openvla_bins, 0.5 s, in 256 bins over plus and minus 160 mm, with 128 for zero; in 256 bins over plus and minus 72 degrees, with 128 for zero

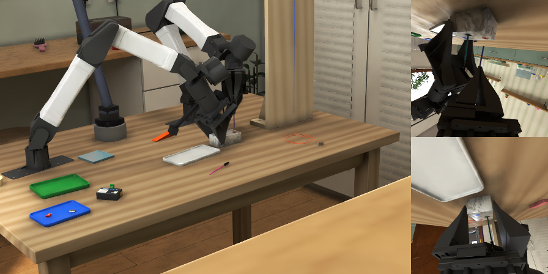R 30 5 2024, 48 69 54, -56 -23 79, 56. L 85 -80 2040, -4 66 -75, 100 -2 -7, 1. Camera 642, -3 -95 -30

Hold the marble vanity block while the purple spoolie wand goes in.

128 128 129 128 128 128 161 128 133 129 128 128 129 0
